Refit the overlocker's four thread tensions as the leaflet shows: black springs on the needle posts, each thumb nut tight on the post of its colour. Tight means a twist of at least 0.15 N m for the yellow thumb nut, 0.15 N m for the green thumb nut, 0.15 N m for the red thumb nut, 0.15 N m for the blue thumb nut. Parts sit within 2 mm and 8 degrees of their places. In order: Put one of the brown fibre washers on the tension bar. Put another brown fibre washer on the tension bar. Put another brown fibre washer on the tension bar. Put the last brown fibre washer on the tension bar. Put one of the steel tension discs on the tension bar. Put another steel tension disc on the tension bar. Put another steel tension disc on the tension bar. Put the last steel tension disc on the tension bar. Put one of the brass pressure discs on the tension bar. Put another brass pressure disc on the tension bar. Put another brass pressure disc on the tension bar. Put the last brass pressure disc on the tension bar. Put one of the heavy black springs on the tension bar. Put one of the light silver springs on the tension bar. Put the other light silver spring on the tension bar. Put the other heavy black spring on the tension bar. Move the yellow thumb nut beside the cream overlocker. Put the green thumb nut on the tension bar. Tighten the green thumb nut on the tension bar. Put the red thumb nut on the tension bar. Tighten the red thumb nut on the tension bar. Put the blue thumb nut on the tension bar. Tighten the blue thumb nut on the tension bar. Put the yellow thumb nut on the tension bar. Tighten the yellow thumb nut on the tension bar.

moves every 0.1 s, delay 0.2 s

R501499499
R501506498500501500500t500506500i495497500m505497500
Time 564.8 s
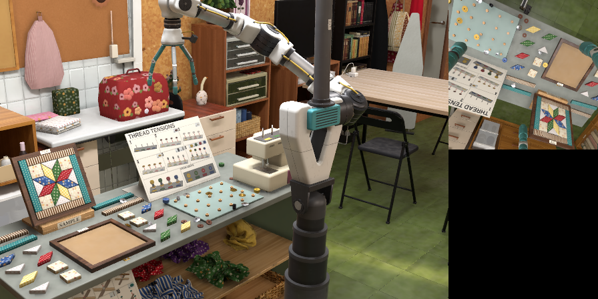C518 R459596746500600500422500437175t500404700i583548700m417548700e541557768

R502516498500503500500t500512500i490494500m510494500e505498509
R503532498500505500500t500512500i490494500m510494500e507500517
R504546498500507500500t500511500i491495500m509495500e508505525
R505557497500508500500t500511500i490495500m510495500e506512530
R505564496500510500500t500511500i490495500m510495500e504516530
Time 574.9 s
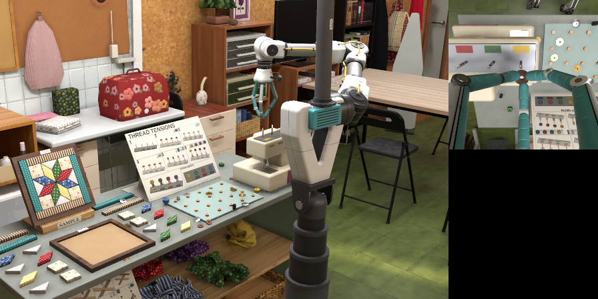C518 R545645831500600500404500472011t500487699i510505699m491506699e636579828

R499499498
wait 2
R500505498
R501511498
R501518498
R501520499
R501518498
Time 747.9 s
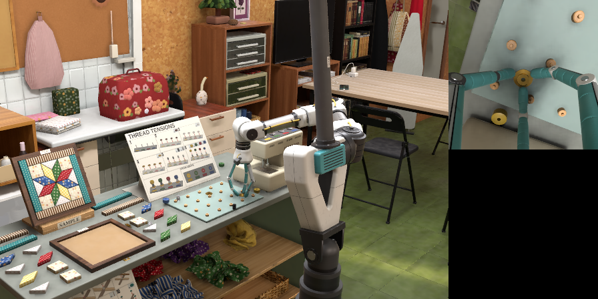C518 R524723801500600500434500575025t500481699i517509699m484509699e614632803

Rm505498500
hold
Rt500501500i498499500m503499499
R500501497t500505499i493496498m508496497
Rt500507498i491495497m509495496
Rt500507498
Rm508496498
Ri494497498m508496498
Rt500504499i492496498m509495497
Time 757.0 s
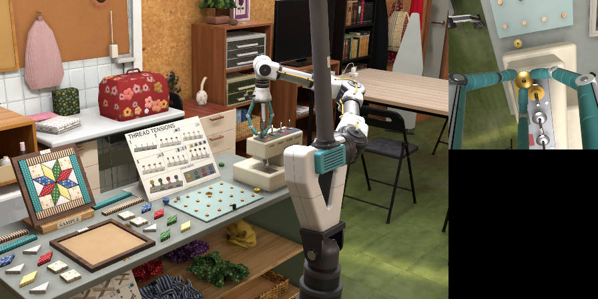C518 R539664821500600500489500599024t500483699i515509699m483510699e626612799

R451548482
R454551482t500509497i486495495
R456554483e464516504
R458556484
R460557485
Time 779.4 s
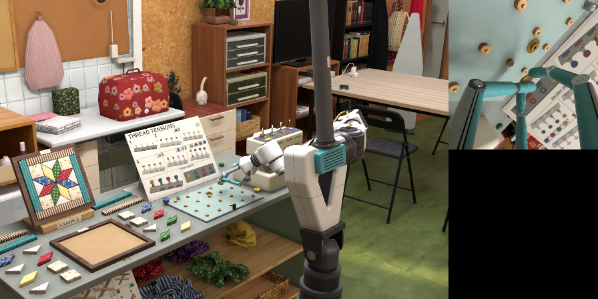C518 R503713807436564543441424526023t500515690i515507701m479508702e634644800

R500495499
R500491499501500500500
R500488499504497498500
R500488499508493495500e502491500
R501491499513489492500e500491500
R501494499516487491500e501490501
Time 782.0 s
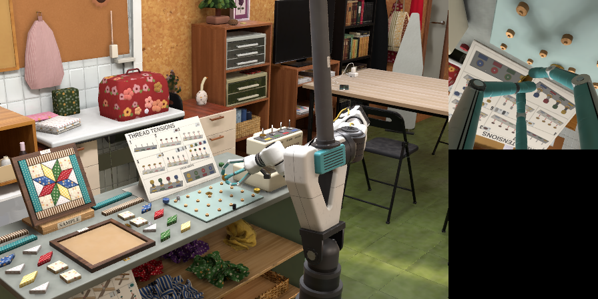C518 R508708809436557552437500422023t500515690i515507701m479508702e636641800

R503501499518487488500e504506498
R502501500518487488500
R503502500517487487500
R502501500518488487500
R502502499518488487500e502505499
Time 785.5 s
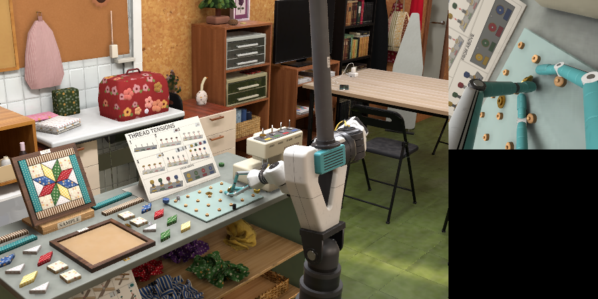C518 R512720811436547561534588468039t500515690i527515700m472514701e635652799

Rm501501499
Rm501502499
hold
Rm501503500
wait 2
R503498496m500502501
R505497494m500501501
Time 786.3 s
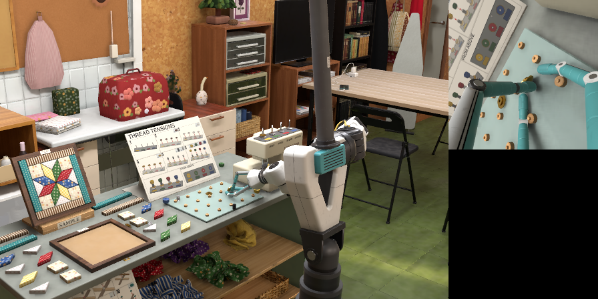C518 R511720811436547561534588468039t500515690i527515700m473516699e635652799

R509493490
R512489488m502500500
R512483487i500501499
R511479489m503501499
R506481492m501500499
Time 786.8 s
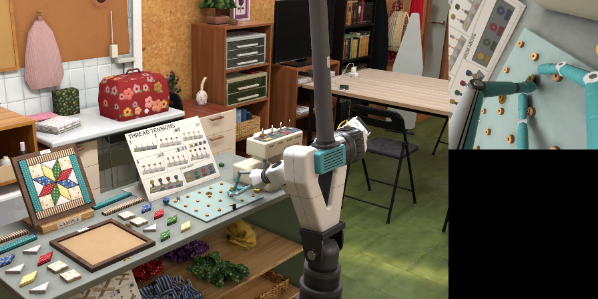C518 R514718808436547561534588468039t500515690i527515700m473515700e637652799

R503488495m499500499
Rm498500500
hold
hold
R498498501495500494500t500461509i493496500m506496500
R496497502490500489500t500460509i494497500m505497500
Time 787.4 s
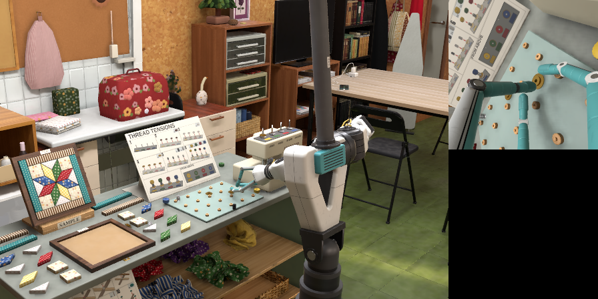C518 R517713806436547561534588468039t500515690i527516699m473516699e640650798

R494495503485500484500t500468507
R494495503484500483500
R494496503483500483500
R494496503484500483500e482470506
R494496503484500482500
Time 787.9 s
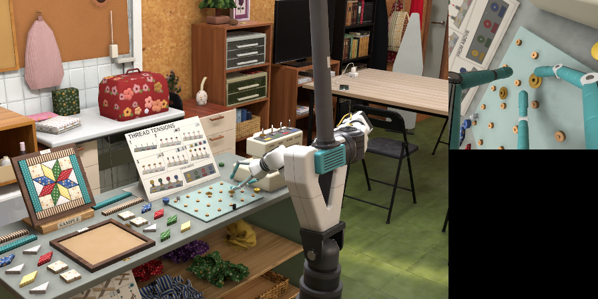C518 R516713807444563554546577457038t500475700i521513699m478513699e638645799

R494496503484500482500
R494496503483501482500
R494497503483501482500
R494497504483501482500
R493497504483500482500
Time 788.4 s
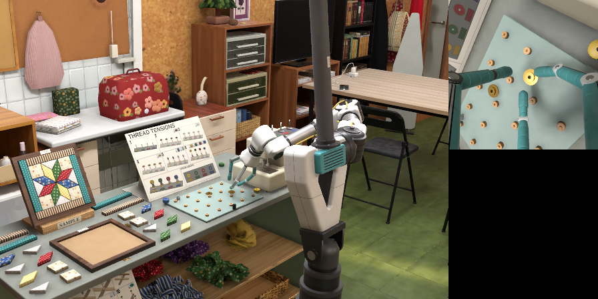C518 R514714808464587534563550440038t500475700i521513699m478513699e626631802

R493497504483500483500
R493498503484500483500
R493499503484500483500
R493499503485500483500e455491498
R495498501489500488500
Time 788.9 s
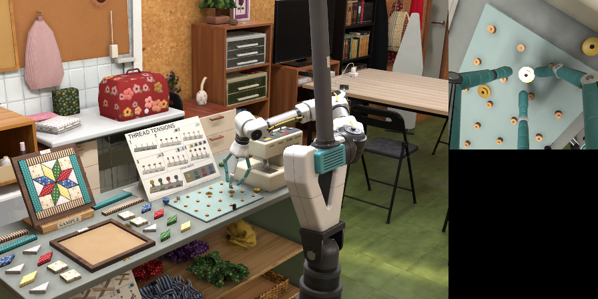C518 R513715809487598512571518432038t500475700i521513699m478513699e611624803

hold
R500498498498500498500
R501498499
hold
hold
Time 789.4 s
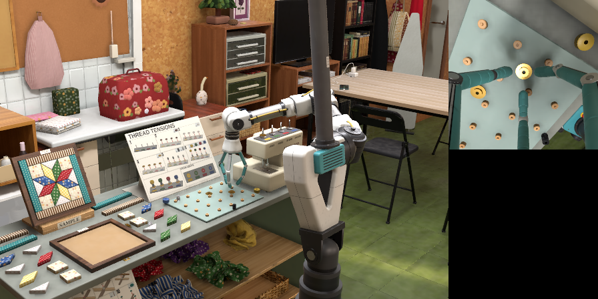C518 R513714809500600500573500431038t500475700i521513699m478513699e602622802

R500507499
R500514499
R501520499
R501519499
R501515498
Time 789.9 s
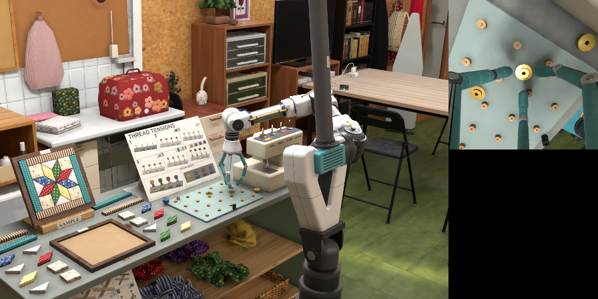C518 R512716809500600500573500431038t500475700i521513699m478513699e602623802

R500511498500500500500
hold
R500502499
hold
Rm500499500
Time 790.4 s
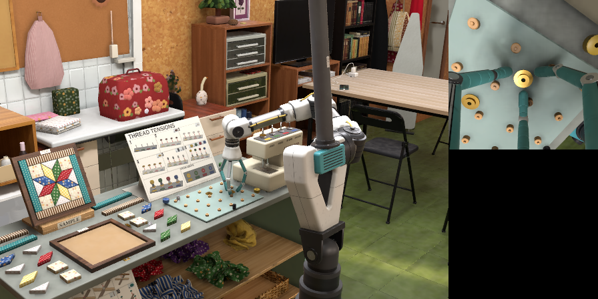C518 R513723809500600500573500431038t500475700i521513699m478513699e601626803

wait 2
Rt500505500i497498500m504497500
hold
Rt500506500
Rt500506499i497498500m504498500
Rt500506499i497498500m504498500
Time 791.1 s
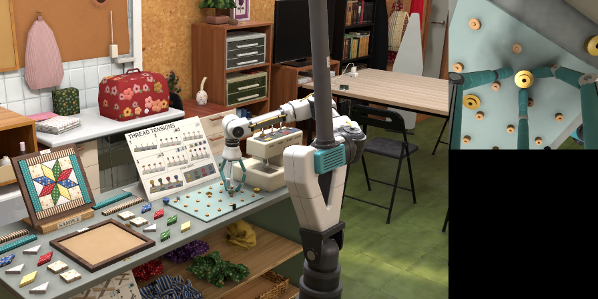C518 R512723809500600500573500431031t500477700i519511699m482511699e601626803

Rt500506499i497498500m504498500
Rt500504500i501500500m500501500
Rt500501500i498499500m502499500
Rt500504499i493496498m508496498
Rt500505498i490494497m510495497
Rt500506498m510495497
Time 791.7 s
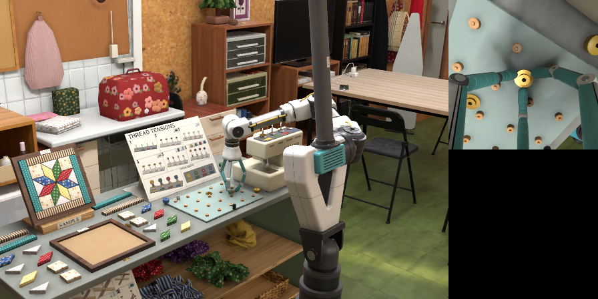C518 R512723809500600500573500431025t500483699i517510699m483509699e601626803

Rt500506498i493496498
Rt500504499i493496498m508496498
Ri491495497m509495497
Rt500506499i490494497m511494497
Rt500507498i489493496m512493496
hold
R500498499
R500493499
R501484499
R501473500e504489499
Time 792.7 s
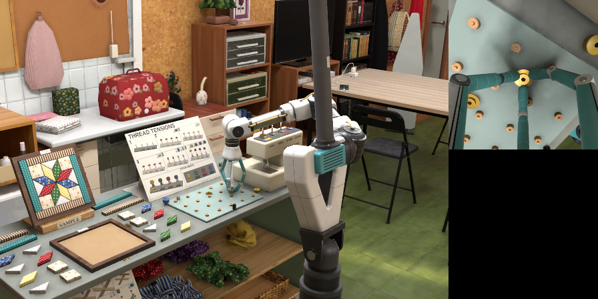C518 R513722809500600500573500431016t500487698i514508698m487507698e601626803

R505460502e508482498
R508449505e512477497
R513439508
R516434510
R517432511
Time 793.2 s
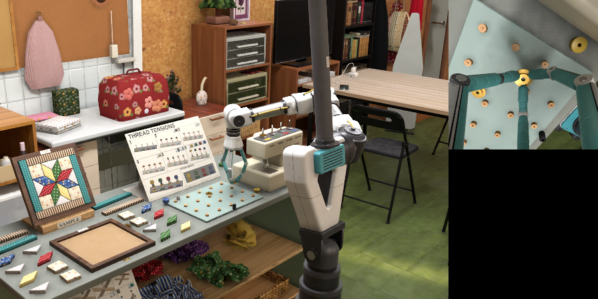C518 R515707811500600500573500431016t500487698i514507698m487507699e605619802

R518432512e516478494
R518432512e513477494
R519432513e513477493
R520432514e510478493
R523434516e512481493
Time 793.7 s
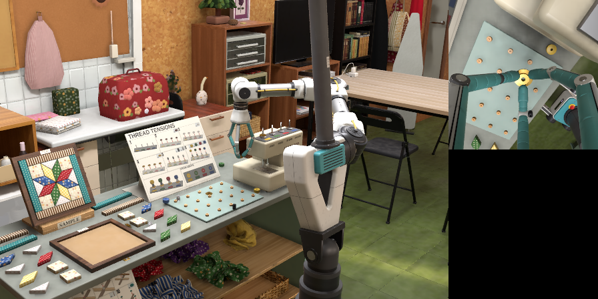C518 R521682816500600500573500431016t500487698i514507698m487507699e612611800

R528437519e513485494
R533442523e515487494
R540451528e518491495
R545461533e521496496
R550475536e524503498
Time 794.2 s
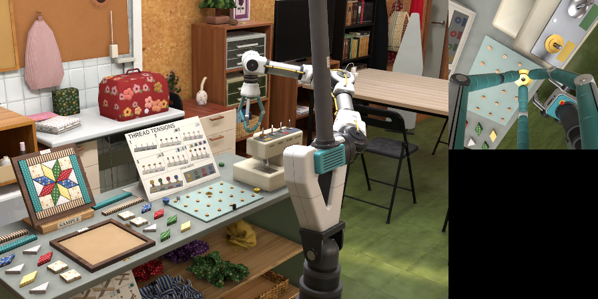C518 R534655825500600500573500431016t500487698i514507698m487507699e619602797

R551486536e525508499
R546497532e522510500
R537503526
R524507517
R514509509
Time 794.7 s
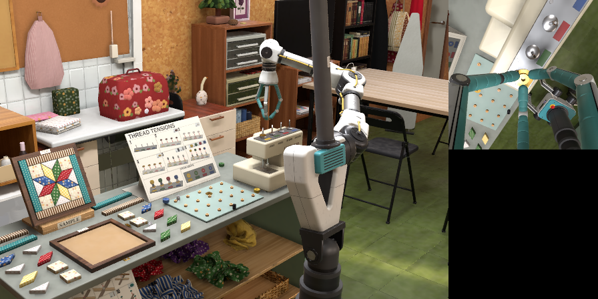C518 R552649839500600499573500431016t500487698i514507698m487507699e628604796

R506507503
R502504499
hold
R500499498
hold
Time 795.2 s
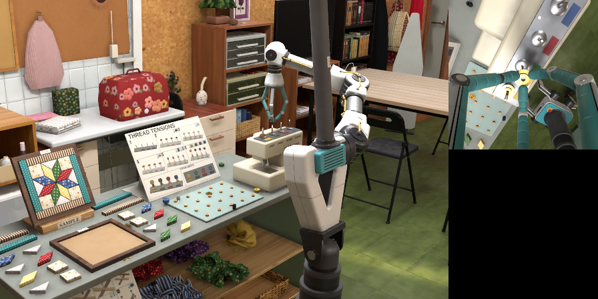C518 R557652842500600500573500431016t500487698i514507698m487507699e632607796

hold
R499501499
R499504499
R499506499
R499506499
R499506499
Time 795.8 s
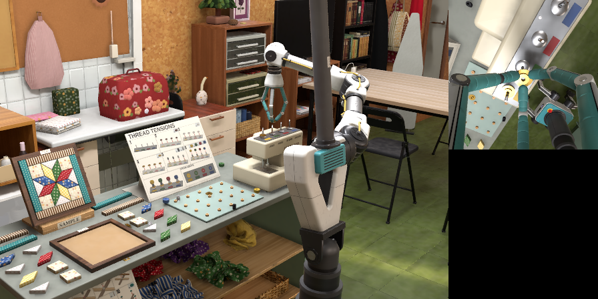C518 R557653843500600500573500431016t500487698i514507698m487507699e631607796

R500505499
R500505499
R500505498
R500505498
R500506498
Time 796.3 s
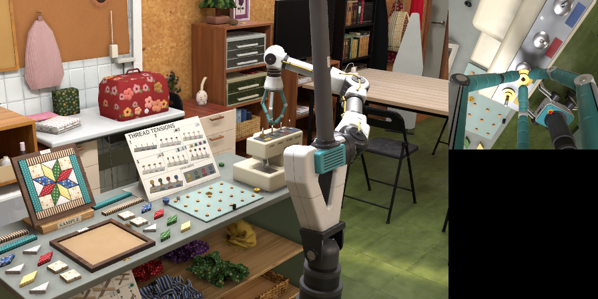C518 R556656843500600500573500431016t500487698i514508698m487507699e632608796

R500506499
R500505498
R500503499
hold
R500500498
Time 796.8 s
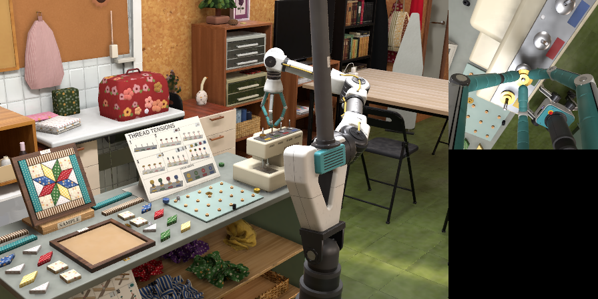C518 R556659843500600500573500431016t500487698i514508698m487507698e633610797

hold
hold
R501500499
R501501499
R500502498
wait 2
R500501499
R500500499
R501500499
hold
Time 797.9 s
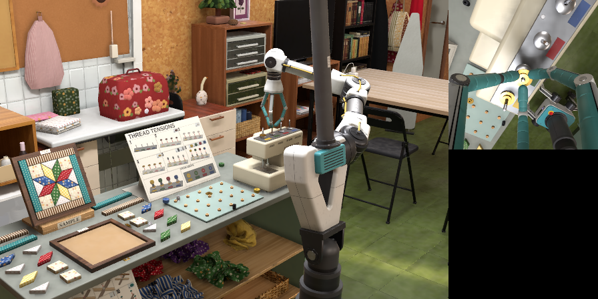C518 R556659843500600500573500431017t500487698i514507698m487507698e633610797

hold
R501500500
R500500500
R499500500
R498500499
R498500498
R499500497
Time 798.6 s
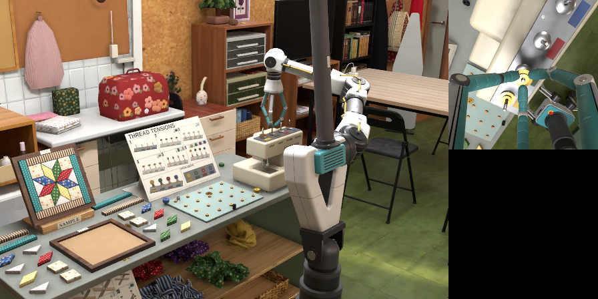C518 R556659843500600500573500431016t500487698i514508698m487507698e632610797

hold
R500500497
R502499497
R501498498
R501498499
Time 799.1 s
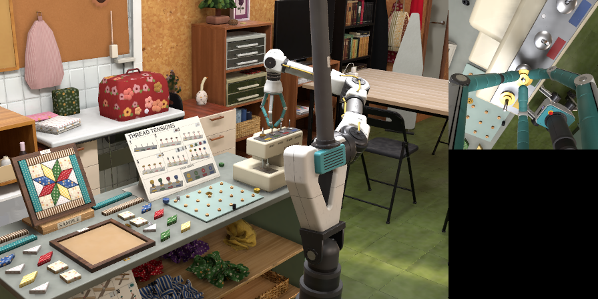C518 R556660843501600500573499431016t500487698i514507698m487507699e633610797

R500500500
hold
R500500499
hold
hold
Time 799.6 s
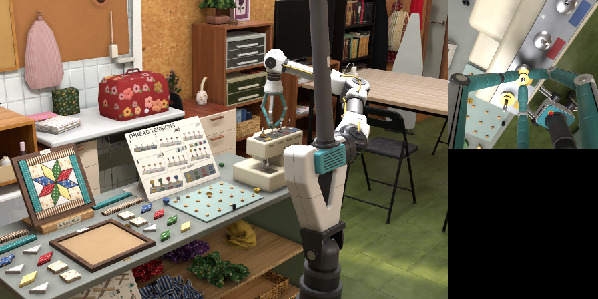C518 R556660843500600500573500431016t500487698i514507698m487507699e633610797

R500504499
R500509498
R500512498e501503501
R500511498
R500508499
R500505499
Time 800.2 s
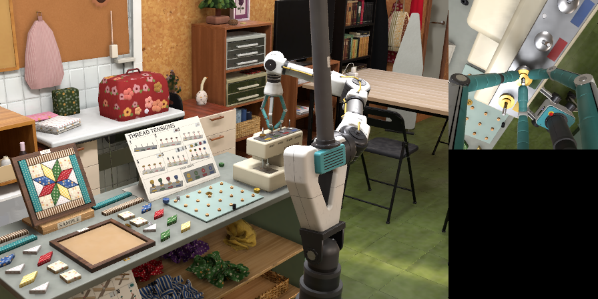C518 R556663843500600500573500431016t500487698i514507698m487507699e634611797

R500503499
hold
hold
hold
hold
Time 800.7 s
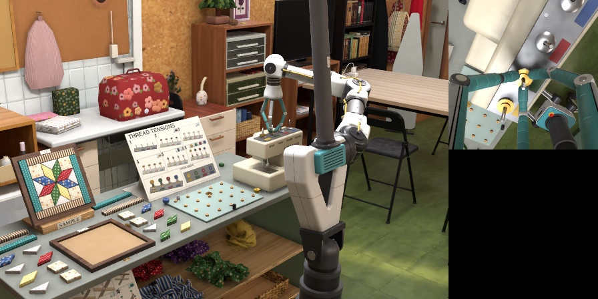C518 R556665843500600500573500431016t500487698i514507698m487507699e634612797

Rt500504499i491495497m509495497
Rt500497500i499500499m501500499
Rt500490501i506504501m493504501
Rt500488501i508505501m491505501
Rt500490502i508505502m491506502
Rt500496501m496503501
Rt500499500i501501500m499501500
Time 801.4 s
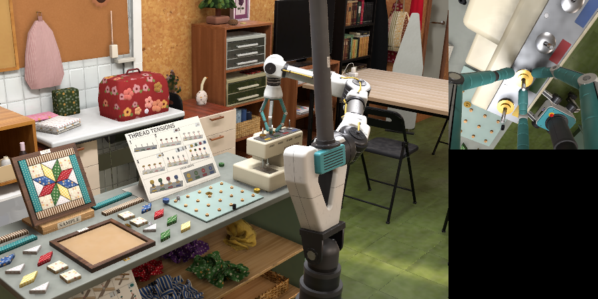C518 R556665843500600500573500431033t500477699i520511699m480511699e634612797

Rt500501500
R500496498
R500492498
R500486498
R500480497
R497471492500501500500
R492463483500502500500
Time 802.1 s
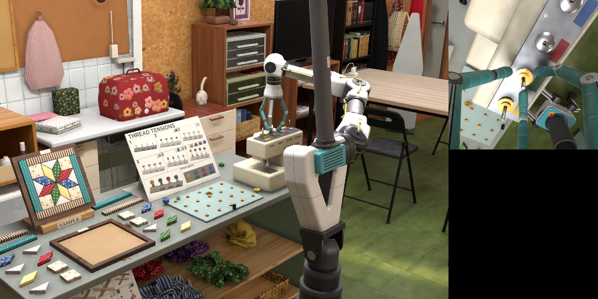C518 R556663843500600500573500431038t500475700i522513699m478513700e633611797

R482463468500503500500e489482497
R472470454500504500500e488480496
R462484447500504500500
R455499446500505500500
R450515452500505500500
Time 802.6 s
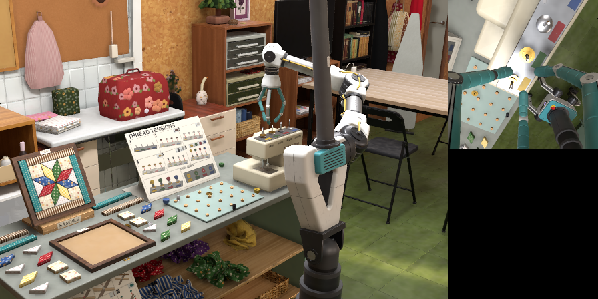C518 R550651833500600500570500429038t500475700i522513699m478513700e629604795

R449528459500505500500e470498504
R449537467499505500500
R450544473499505500500
R451549478499505501500
R452553482500505501500e461514506
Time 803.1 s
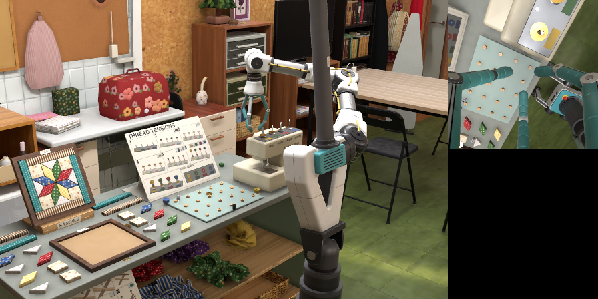C518 R532657817501600500565500424038t500475700i522513699m478513700e620602796

R454554484500505501500e463514504
R455554486501505501500
R454554486500505501500
R454554486500505501500
R454555486500505501500e453522498
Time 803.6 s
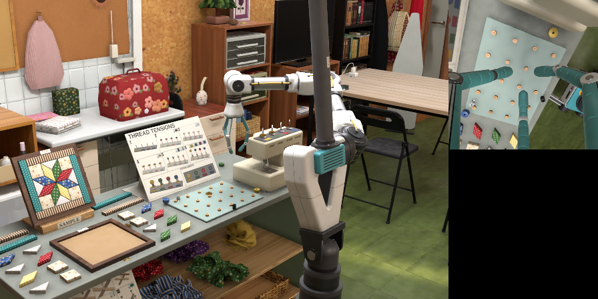C518 R510681809501600500559499419038t500475700i522513699m478513700e599608798

R455555486501505501500
R462551488501504501500
R472548490501504501500
R483539494
R492530496
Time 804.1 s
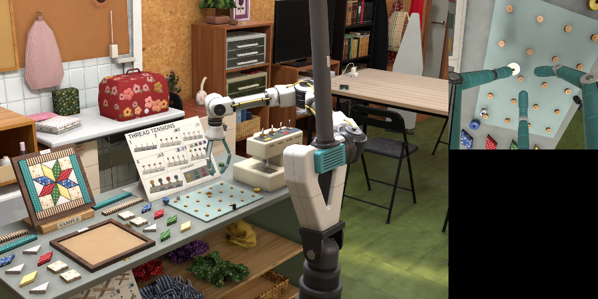C518 R492704804501600500554499416038t500475700i522513699m478513700e582617797

R497518498
hold
hold
R501499499500500500500
hold
